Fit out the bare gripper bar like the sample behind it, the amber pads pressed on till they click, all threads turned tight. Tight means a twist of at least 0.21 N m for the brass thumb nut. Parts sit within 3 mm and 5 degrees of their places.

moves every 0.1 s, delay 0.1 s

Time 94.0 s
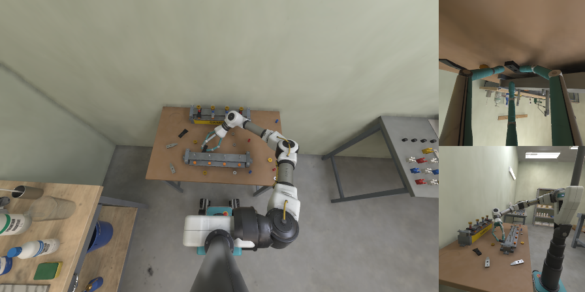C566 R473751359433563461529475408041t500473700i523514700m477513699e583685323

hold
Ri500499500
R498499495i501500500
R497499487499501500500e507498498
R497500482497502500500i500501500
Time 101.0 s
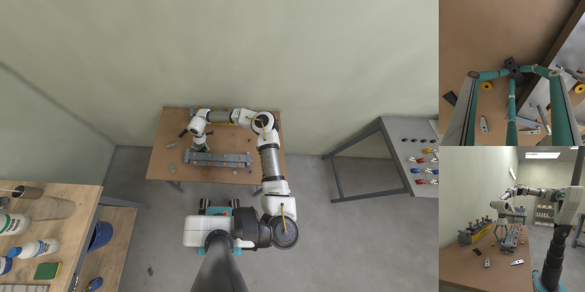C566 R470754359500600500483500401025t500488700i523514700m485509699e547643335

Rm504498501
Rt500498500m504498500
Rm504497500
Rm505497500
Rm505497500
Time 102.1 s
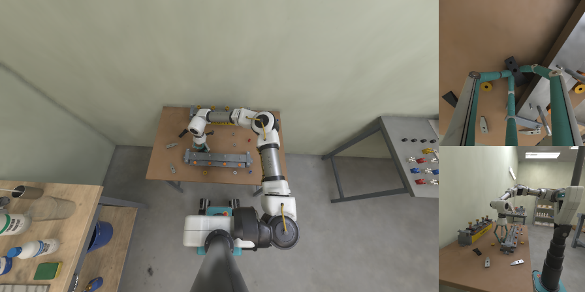C566 R470755359500600500483500401013t500493697i523513699m495501697e547644335

R500497508i479487493m517495493
R500496507e499499500
R499495504i478486492
R499488501
R499479499
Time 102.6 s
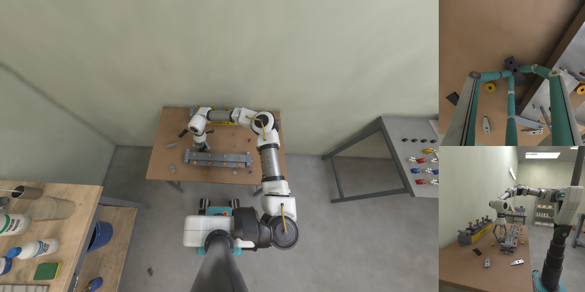C566 R470754361500600500483500401012t500493697i522513699m495501698e546643334

R499467499i479486493m518496493
R499458499
R499447499500498500500
R499441498500495500500
R499437498500490500500i477487492m518497493
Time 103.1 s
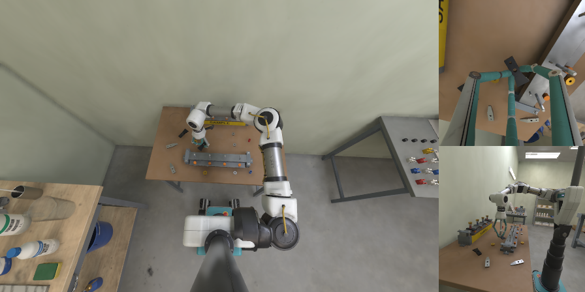C566 R470740361500600500484500401012t500493697i523513699m496501698e549635333

R498436496499487500500i478488492m517492492
R496436493499485500500
R494437489500484499500e501471491
R490441481500484499500e497470490
R484449472500484499500
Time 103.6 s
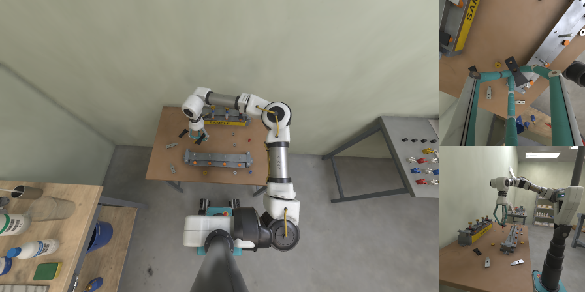C566 R469714359500600500502500400012t500493697i522513699m495501698e552623330

R478470461500484500500
R475493454500484500500t500512496i479486493
R476517453499483500500
R478533459499484500500
R485545473499485500500
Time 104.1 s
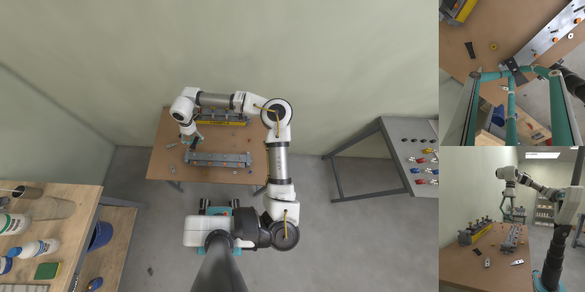C566 R461704345500600500525500403012t500493698i523513699m495501698e547616328

R492550486500486500500
R497545495500489500500
R499537498500492500500
R500523498500495500500t500512495i479486493m517494492
R499511499
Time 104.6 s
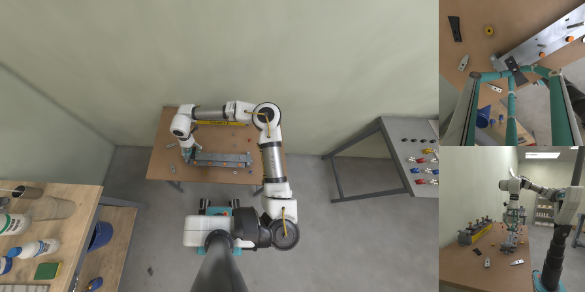C566 R458723338500600500543500410012t500493698i523513699m495501698e543626331

hold
hold
Ri478488492m517492492
hold
R499501499500500498500
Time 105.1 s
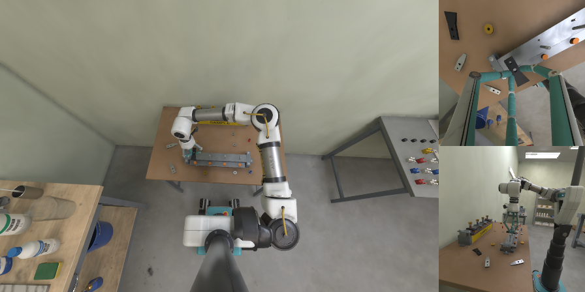C566 R458726338500600500545500411012t500494697i523513699m496501697e543627332

R497506498500501495500t500511496
R496510498500501494500
R496510498
R498508499
R500508499
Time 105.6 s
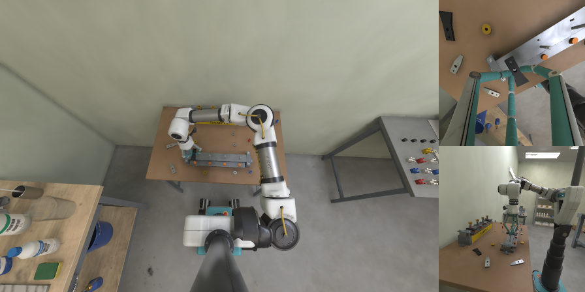C566 R457729338505600500544497410012t500494697i523513699m496501697e538629331

R500507499
Ri479487493
hold
hold
hold
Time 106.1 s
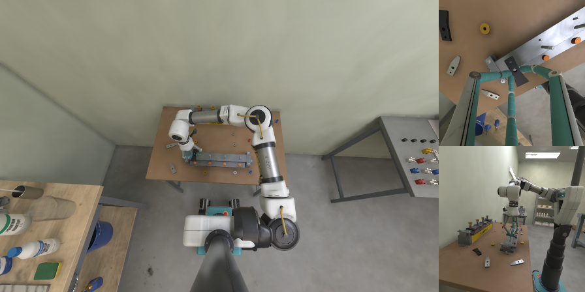C566 R458732338506600500544497410012t500494697i523513699m496501697e538630332

R499501499i479486492
R498504499
R498506499
R499506499
hold
hold
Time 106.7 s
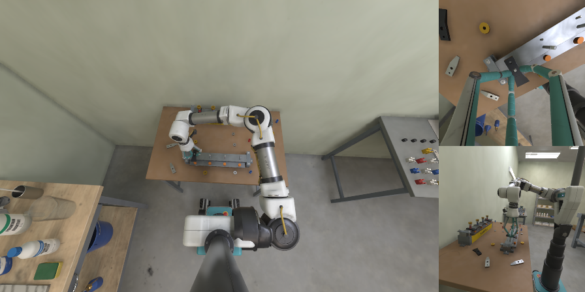C566 R457734338506600500544497410012t500494697i523513699m496501697e537631332

hold
hold
R499505499e499501500
R499510499
R499515499
R499516499
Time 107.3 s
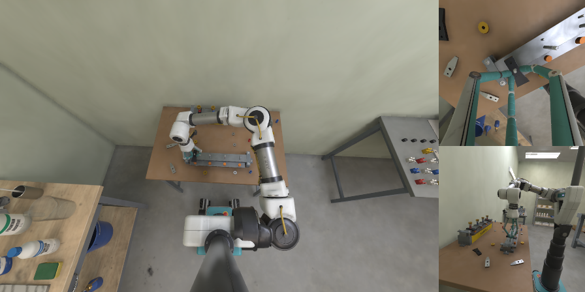C566 R457736338505600500544497410012t500494697i523513699m496501697e537632332

R499516499
R499515499
R499512499
R499508499
hold
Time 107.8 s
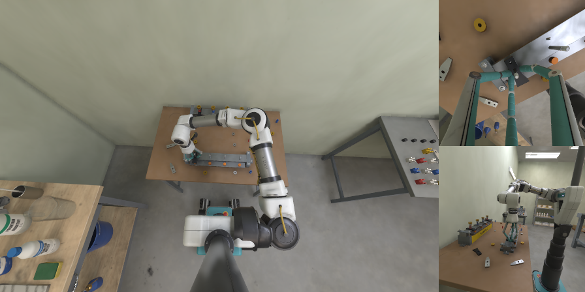C566 R457742338506600500544497410012t500494697i523513699m496501697e536635333

hold
hold
Rt500508497i484490495m513494495
R499498499t500503499i494497499m504498499
R499497499t500499500i501500500m499500500
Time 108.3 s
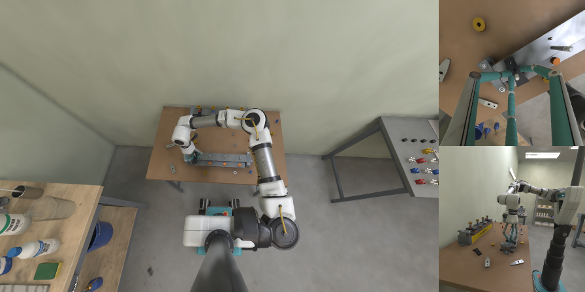C566 R457744338505600500544497410012t500494697i523513699m496501697e535636333

R499496499t500499500i501500500m499501500
R499491499t500498500i501500500m499501500
R499484499t500498500i501501500m498501500
R499475499t500492500i504503499m494504500
R499468499t500484501i509506500m484510501
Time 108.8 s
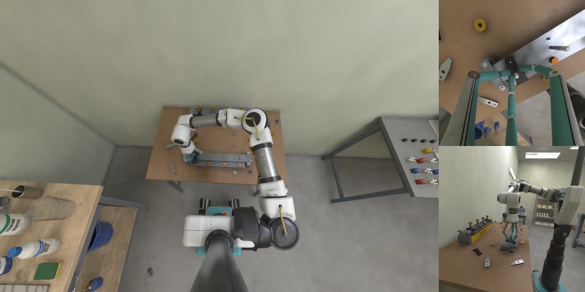C566 R457741338505600500544497410018t500491698i526514700m493502698e536635332

R499462499t500485501i507505500m485510501
R499461499t500490501i503502500m489508501
R500471499i499499500
R499484498i497498500
Ri496498500
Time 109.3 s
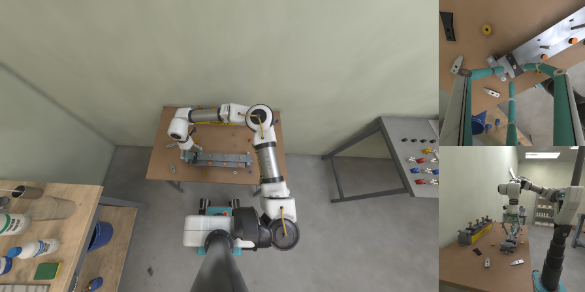C566 R457727338505600500544498410049t500473699i533519700m476514699e538627331

Rt500499500i496498500
Ri496498500
Ri496498500
Ri496498500 B501500505
B505501519
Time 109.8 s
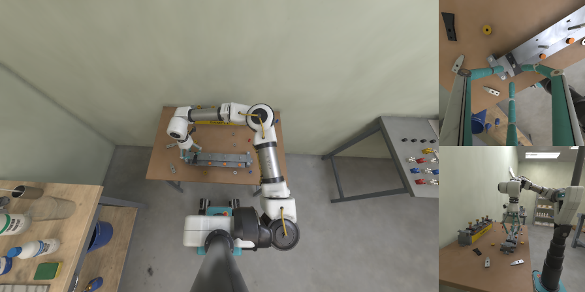C566 R457726338506600500544497410045t500472699i527516700m476514699e538627331

B509503536
B512504548
B512504550
B510503542
B506502525
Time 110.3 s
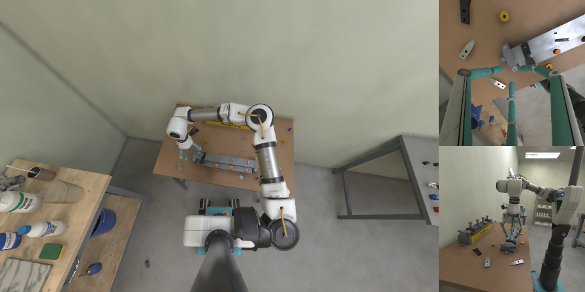C566 R457726338506600499544497410043t500472699i524514700m476514699e537627330

hold
hold
hold
hold
hold
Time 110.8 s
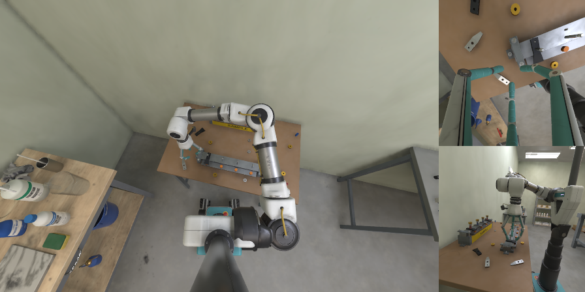C566 R458726338506600500544497410043t500472699i524514700m476514699e538626331

hold
R497495498500497503500t500497500i503502500m497502500
R495493496500494506500t500496500i504502500m496502500
R487503491500490505500
R479518487500487503500
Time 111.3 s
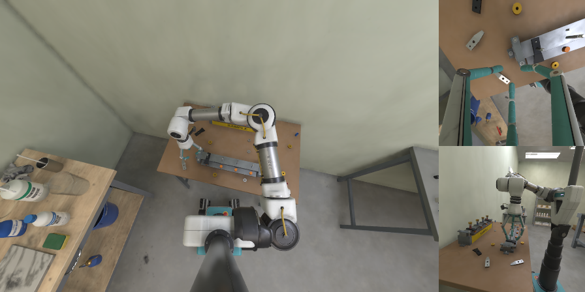C566 R457725337503600500547499412049t500469699i527516700m474515699e540626331

R470534483500484501500
R466543481500484500500
R466547481500484500500
R469545482501486500500
R475539485501489500500
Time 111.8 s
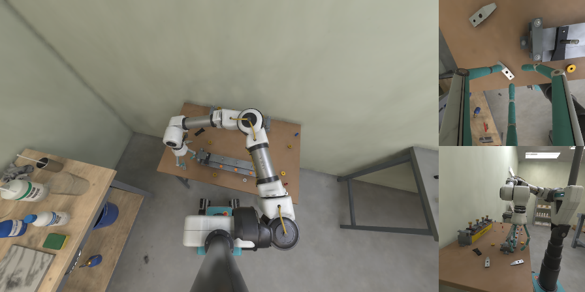C566 R445738331500600499564499424052t500468699i528516700m472516699e529636332

R482532489501491501500
R489520493
R495510496
hold
R500500499500500500500
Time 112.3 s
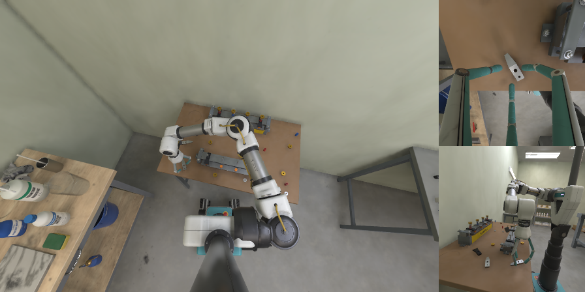C566 R438750327500600500573500432052t500468699i528516700m472516699e521644331

hold
hold
R500506498
R499512498
R499513498
hold
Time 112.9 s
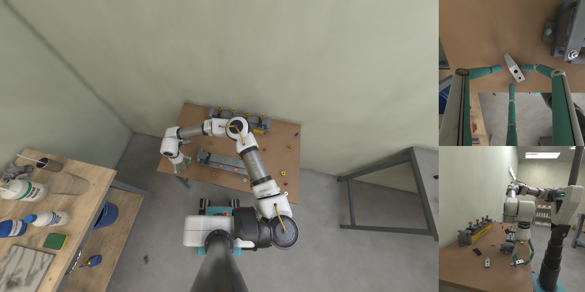C566 R438753327500600500573500432052t500468699i528516700m472516699e521646331

R500503498
hold
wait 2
Rt500502500i497499500m502499500
Rt500504500i495498500m504498500
Rt500504500
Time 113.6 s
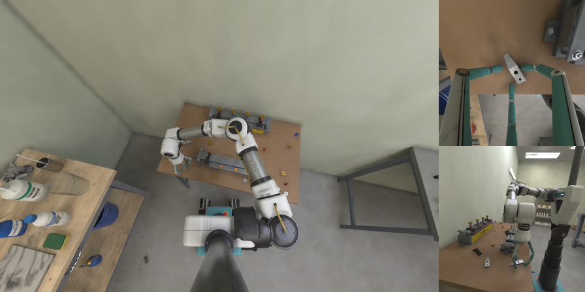C566 R438755327500600500573500432050t500469699i528515699m473515699e520647331

Rt500504500i496498500m504498500
Rt500504500i496498500m504498500
Rt500504500i496498500m504498500
Rt500504500i496498500m504498500
Rt500504500i496498500m504498500
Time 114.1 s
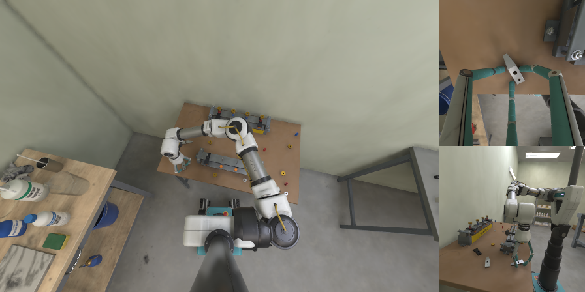C566 R438755327500600500573500432037t500476699i522513699m479512699e520647331

Rt500504500i496498500m504498500
Rt500504500i496498500m504498500
Rt500504500i500500501m504498500
Rt500504500m504498500
Rt500504500m504498500
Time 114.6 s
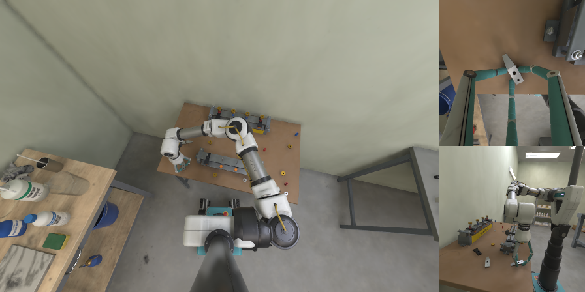C566 R438754327500600500573500432027t500482699i521512700m484509699e520647331

Rt500498500m504498500
Rm505498500
Rm505498500
Ri499500499m506498499
Rm506497499
Rt500502499i494497498m505498498
